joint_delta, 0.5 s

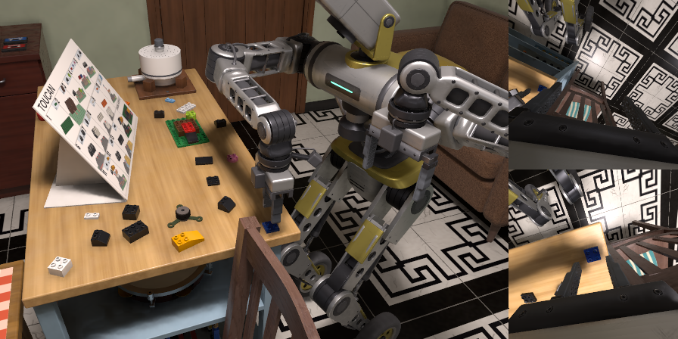R joints 100 -6 -96 77 -79 86 100, 401 109 875, 0 0 -100, 31 95 0, 46. L joints 154 76 -117 128 -56 109 -126, 270 300 1026, 0 0 -100, 0 100 0, 110. Torso joints 302. Base. Camera 877 692 1509, -48 -66 -57, -82 58 2

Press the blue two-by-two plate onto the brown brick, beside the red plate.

R498497497497496496504500 B500500500
